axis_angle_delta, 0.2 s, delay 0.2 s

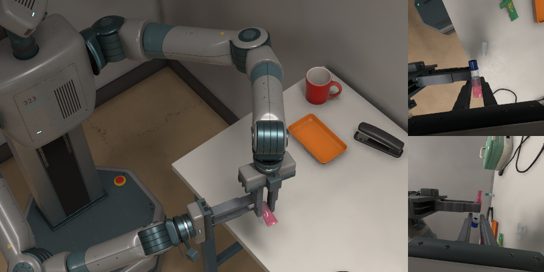R 694 242 189, 26 97 -1, -2 -1 -100, 21. L 728 253 191, 6 -9 -99, 24 97 -8, 25. Camera 1368 -323 1628, -51 33 -80, 61 79 -6

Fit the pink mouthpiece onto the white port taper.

right position: 0.5 0.2 0.0; rotation: -0.45 -0.05 -0.89 0.8; gripper: 0.0
left position: -0.2 0.0 -0.1; rotation: 0.83 0.54 -0.14 0.9; gripper: 1.5
